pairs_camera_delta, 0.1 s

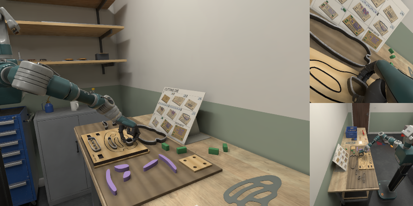R -129 186 965, 5 98 19, 95 -11 30, 32, tips 15 22 124, 24 69 125, 7 69 125, -10 43 56, -22 42 51. Base. Camera 416, -5 -98 -19

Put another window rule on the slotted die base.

position x=+0 y=+5 z=+0 rotation rx=+0.0 ry=+0.1 rz=+0.0 grip=-15 thumb thumb_x=+3 thumb_y=+23 thumb_z=-6 index index_x=-2 index_y=-12 index_z=-3 middle middle_x=-1 middle_y=-11 middle_z=-4 ring ring_x=+0 ring_y=+0 ring_z=+0 little little_x=+0 little_y=+0 little_z=+0 | base forward=+0 left=+0 turn_left=+0.0
